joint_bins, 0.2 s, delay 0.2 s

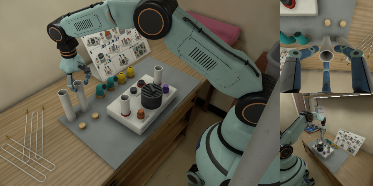R joints -17 48 60 -2 67 -44, 611 188 172, -1 0 -100, 48 88 -1, 49, tips 0 -32 146, 28 16 146, -28 16 146. Torso joints 306. Base. Camera 2 531 756, 44 -56 -70, -78 -62 1

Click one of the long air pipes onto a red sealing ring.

128 128 128 128 128 128 66 128 131 128 126 127 128 131 127 128 128 128 128 128
